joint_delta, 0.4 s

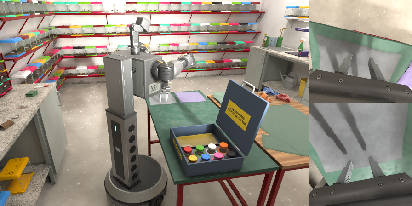R joints 92 -6 -115 103 -64 -3 147, 398 14 30, 0 0 -100, 77 -64 0, 46. L joints 97 16 -125 96 -56 3 -141, 519 158 30, 0 0 -100, 77 -64 0, 46. Torso joints 712. Base. Camera -968 -1056 799, 69 59 -42, 65 -76 0

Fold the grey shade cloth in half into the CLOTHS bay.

R483498489486507486489500 L483497495488509489493500 B500500500
